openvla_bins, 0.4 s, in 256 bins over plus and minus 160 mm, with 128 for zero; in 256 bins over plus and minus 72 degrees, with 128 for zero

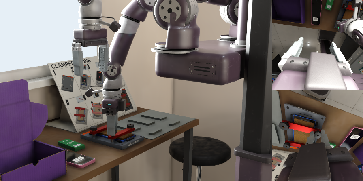R -85 143 1395, 0 98 21, -17 21 -96, 24. L -136 -65 1189, 0 98 22, 64 -16 75, 94. Base. Camera 497, 0 -98 -22

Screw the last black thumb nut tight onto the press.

128 129 128 128 142 131 40 128 128 128 128 128 128 255 128 128 128
